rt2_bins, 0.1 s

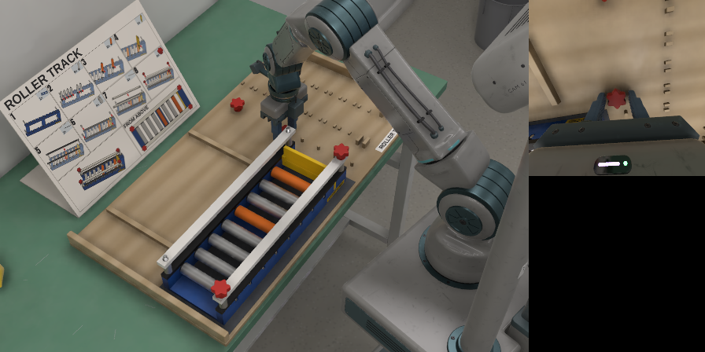R 581 -33 851, 0 0 -100, 10 -100 0, 41. Base. Camera -303 790 2088, 50 -42 -76, -68 -73 -4

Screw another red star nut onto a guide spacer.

0 128 128 128 128 128 128 252 128 128 128
